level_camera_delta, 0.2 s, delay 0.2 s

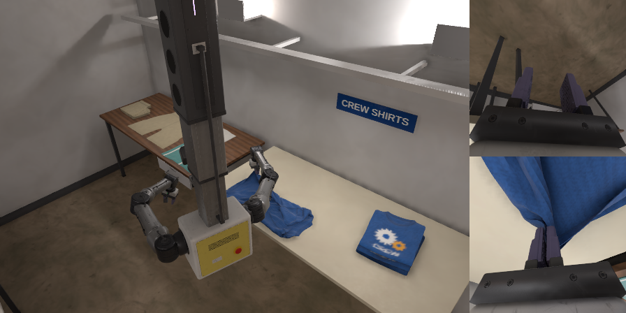R 63 1465 1985, 0 100 0, -97 0 -23, 3. L -527 1463 1718, -23 97 8, -92 -24 30, 44. Base. Camera 1529, -4 55 83, 100 7 0

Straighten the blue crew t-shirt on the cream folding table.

R478487499500518499497 L500500500 B500500500
